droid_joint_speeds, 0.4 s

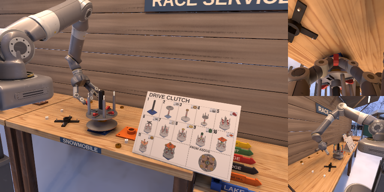R joints -1 57 37 98 -80 83 65, 530 146 126, -9 -46 -88, 94 -34 8, 7, tips 0 -17 176, 30 108 170, 0 14 177, -30 105 172. Torso joints 874. Base. Camera -293 -740 496, 84 48 -27, 50 -86 5

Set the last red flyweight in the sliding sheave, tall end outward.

[0.24, -0.54, 0.00, 1.13, -0.58, -0.54, 0.24, 1.00, 0.000, 0.000, 0.000, 0.000, -0.010, 0.006, 0.000, 0.000, 0.000, 0.000, 0.002, -0.003, 0.001, 0.000, 0.000, 0.000]
